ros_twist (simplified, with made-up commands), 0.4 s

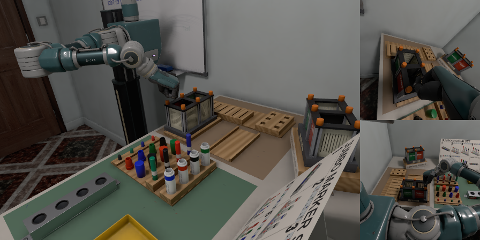R 446 -174 143, -6 5 -100, 64 77 0, 0, tips 35 65 102, 20 42 63, 6 41 65, -10 38 58, -22 38 54. Base. Camera 1055 -723 490, -64 62 -46, 72 69 -8

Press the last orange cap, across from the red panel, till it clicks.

twist: {linear: {x: 0.058, y: 0.003, z: -0.061}, angular: {x: 0.00, y: 0.00, z: 0.00}}
gripper: {position: 0.000}
thumb: {thumb_x: 0.000, thumb_y: 0.000, thumb_z: 0.000}
index: {index_x: 0.000, index_y: 0.000, index_z: 0.000}
middle: {middle_x: 0.000, middle_y: 0.000, middle_z: 0.000}
ring: {ring_x: 0.000, ring_y: 0.000, ring_z: 0.000}
little: {little_x: 0.000, little_y: 0.000, little_z: 0.000}
cmd_vel: {linear: {x: 0.000, y: 0.000}, angular: {z: 0.000}}
